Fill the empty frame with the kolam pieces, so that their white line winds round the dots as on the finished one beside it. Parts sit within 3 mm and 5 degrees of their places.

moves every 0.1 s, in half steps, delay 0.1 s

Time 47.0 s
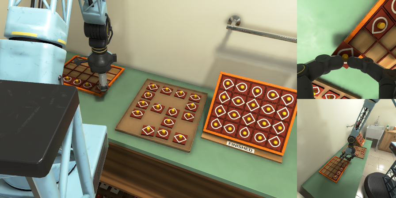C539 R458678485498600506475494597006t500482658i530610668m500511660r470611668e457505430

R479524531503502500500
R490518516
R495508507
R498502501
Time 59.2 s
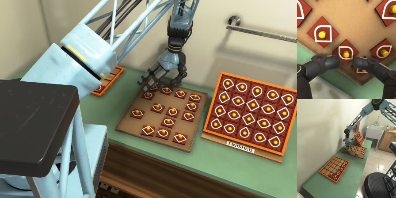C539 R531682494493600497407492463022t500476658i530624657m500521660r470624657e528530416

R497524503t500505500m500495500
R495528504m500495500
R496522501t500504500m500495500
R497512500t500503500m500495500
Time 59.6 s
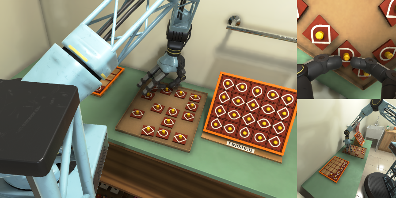C539 R531687495493600497407492463013t500480658i530624657m500517660r470624657e529532418

R498506501t500503500m500495500
Rt500504500m500495500
R499500498t500504500m500499500
Rt500500499i500499501m500498499
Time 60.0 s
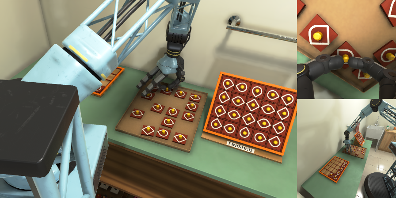C539 R531688495493600497407492463006t500483658i530624657m500513660r470624657e529534419

R500500500i500495505m500497498r500495504
R500498500t500501499i500493506m500495498r500493506
R500494500i500493506r500493506
R500482500m500497499r500492506
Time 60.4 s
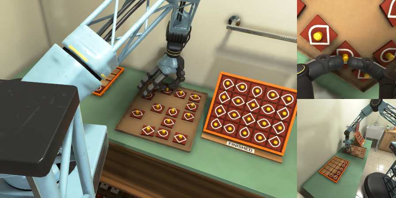C539 R531688494493600497407492463006t500482658i530619662m500511660r470620661e529533419

R498472501t500502499i500495503r500495504
R487468503r500496503
R472470507i500496503r500497502
R449466513i500497502r500498501
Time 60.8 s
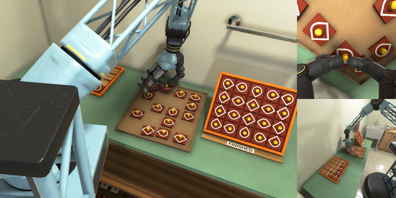C539 R529682495493600497407492463005t500482658i530613666m500511660r470614666e527530417

R426464517
R403476523r500499501
R384492528
R375500530
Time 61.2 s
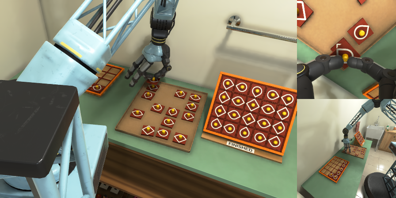C539 R511676499493600497407492463005t500482658i530611668m500511660r470612667e519524420

R375498530500498500500
R376500529r500501499
R378502531
R376500532
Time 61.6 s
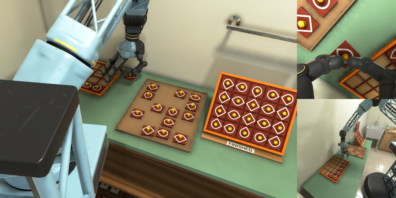C539 R484676506493600497408493462005t500482658i530611668m500511660r470611668e505522429

R375498530r500499500
R376500529
R376500529
R376500529
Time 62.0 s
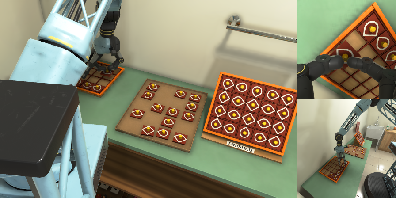C539 R457676512493600497408492462005t500483658i530611668m500511660r470610668e490523438

R378500531
R384506528
R394512525
R417520519
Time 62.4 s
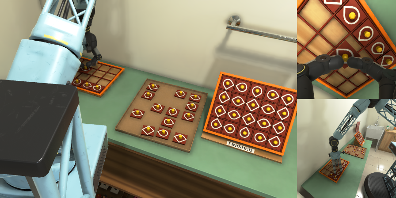C539 R431677518493600497408492462005t500483658i530611668m500511660r470610668e474526445

R440526515501498502500
R464526509
R479518507
R491508502
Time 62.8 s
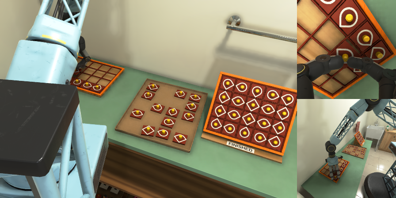C539 R420682521493600497408492462005t500483658i530611667m500511660r470610668e465532450

hold
hold
hold
R499504498
R499508498500502500500
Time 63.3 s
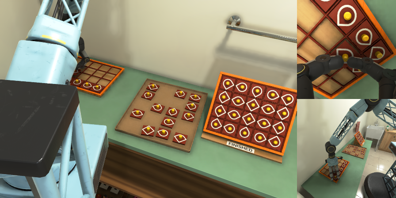C539 R419683521493600497408492462005t500483658i530611667m500511660r470610668e465533451

R499512498
R500512500
R502510499
R502508499
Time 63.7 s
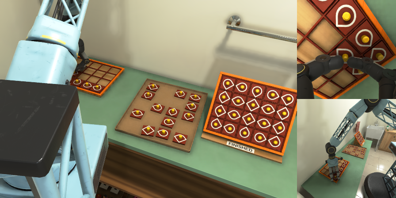C539 R419685521493600497408492462005t500483658i530611667m500511660r470610668e464535452

hold
R500502500
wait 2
R500500500t500501499m500499499
Rt500500501m500499500
R500498500t500499500m500501500
R500494500
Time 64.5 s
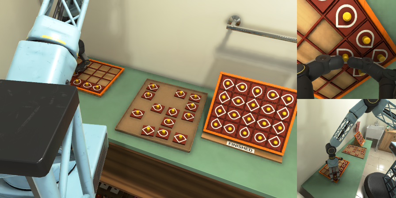C539 R419686521493600497408492463006t500483658i530611667m500512660r470610668e464535452

R500484500t500498500i500501499m500502500r500501499
R503474500t500495500i500507495m500507500r500507495
R513474497t500493500i500510493m500509500r500510493
R526480494t500495500i500510493r500511492
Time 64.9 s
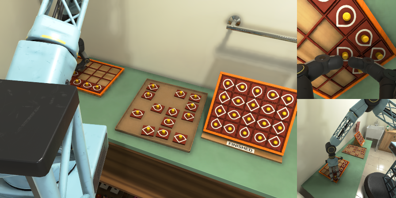C539 R419683521493600497408492462010t500481658i530612666m500514660r470612666e465533451

R550482488500498500500i500507494r500508494
R573480484500496500500i500504496r500505496
R596486478500496500500i500503497
R613496474499496498500
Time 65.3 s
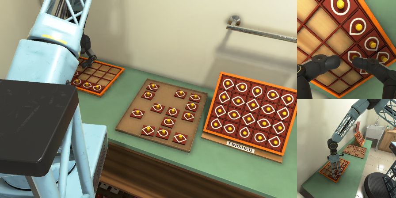C539 R429679519493600497408492461022t500476658i530622659m500521660r470623658e471528447

R623502474499494498500r500501499
R623500474498494501500
R622500472498496501500
R624500471500496500500
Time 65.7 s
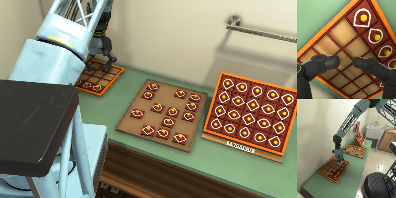C539 R454678513493600497410492458022t500476658i530624657m500521660r470624657e487526441

R622500472499494498500
R622500472499494498500
R621500473
R621500473500496500500
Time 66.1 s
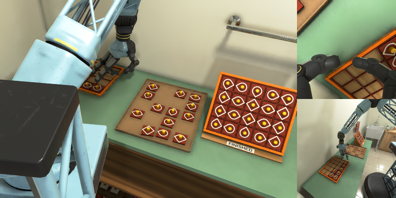C539 R481679507493600496412492454022t500476658i530624657m500521660r470625657e503525433

R613504474500496500500
R603508477500496500500
R581512482
R561514486500498497500
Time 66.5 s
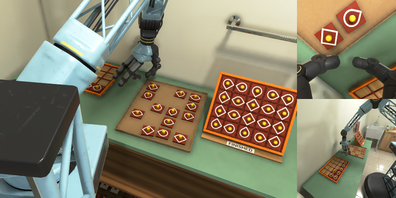C539 R506679502493600496413492451022t500476658i530624657m500521660r470625657e516527425

R538512492500498497500
R519508495
R509506498
hold
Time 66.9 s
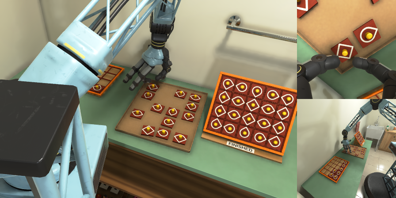C539 R515682500493600496414492450022t500476658i530624657m500521660r470625657e521529423

hold
hold
R497512500t500502500m500498500
R497524500t500506500m500495500
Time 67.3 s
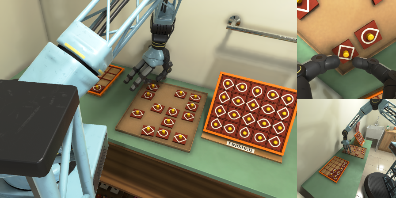C539 R515682500494600496414493450022t500476658i530624657m500521660r470625657e521529423

R497526500m500495500
R498520501m500495500
R500512500t500504500m500495500
R500506500m500495500
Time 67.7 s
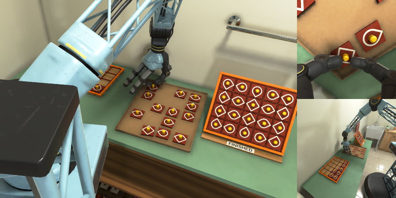C539 R515687500494600496414493450012t500481658i530624657m500516660r470625657e521532425

Rt500504500m500495500
Rt500504500m500495500
Rt500500499i500500501m500498499r500499501
Rt500501498i500495504m500497497r500495505
